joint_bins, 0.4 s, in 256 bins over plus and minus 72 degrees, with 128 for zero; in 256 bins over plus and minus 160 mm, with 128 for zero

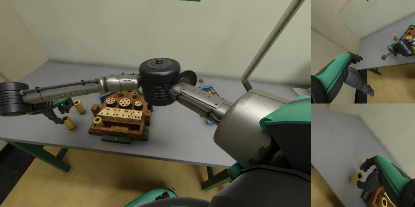R joints 84 -4 -91 71 43 -87 92, 531 132 94, -1 1 -100, 97 -24 -1, 36, tips 15 22 124, 23 73 125, 6 74 125, -10 40 65, -21 39 59. L joints 108 85 -62 117 94 -91 24, 410 331 396, 0 0 -100, -99 16 0, 96, tips 15 12 123, 21 -106 124, 4 -106 125, -13 -107 122, -28 -104 102. Torso joints 271. Base. Head -28 43. Camera 114 -38 504, 58 -34 -74, -46 -88 5

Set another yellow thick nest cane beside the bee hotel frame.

127 127 125 126 128 131 130 75 128 134 127 128 125 128 128 125 128 129 128 127 128 128 127 128 128 128 128 128 128 128 255 128 128 128 128 128 128 128 128 128 128 128 128 128 128 128 129 128 128 128 128 128
